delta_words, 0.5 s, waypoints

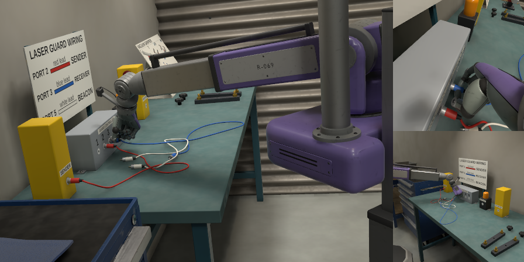R -323 486 1545, -46 87 -18, 20 31 93, 0, tips 17 37 105, 20 57 103, 7 32 70, -8 29 64, -18 31 57. Base. Camera 527, -3 29 96, 99 11 0

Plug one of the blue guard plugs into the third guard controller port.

R right 3 down 1 near 2 tipaway 0t504520485i502484490m500500500r500500499l501500501 B500500500
